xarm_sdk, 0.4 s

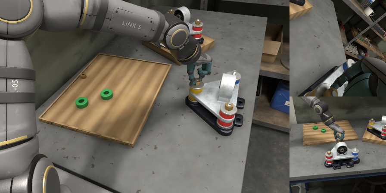R 547 -148 96, 1 0 -100, 79 -61 0, 7, tips 11 25 105, 15 50 106, 6 37 58. Base. Camera 12 -246 516, 66 34 -67, 41 -91 -6
arm.set_servo_cartesian([547.1, -147.7, 95.5, 179.9, -0.4, 52.3])
arm.set_gripper_position(71)
arm.move_thumb(11.1, 24.6, 104.8)
arm.move_index(14.7, 50.5, 105.6)
arm.move_middle(5.8, 37.5, 58.3)
base.move(0.0, 0.0, 0.0)

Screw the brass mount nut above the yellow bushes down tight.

arm.set_servo_cartesian([546.8, -147.4, 95.5, 179.9, -0.4, 52.3])
arm.set_gripper_position(135)
arm.move_thumb(13.9, 20.4, 104.9)
arm.move_index(12.1, 55.7, 105.6)
arm.move_middle(5.8, 37.4, 57.5)
base.move(-0.2, 0.0, 0.0)
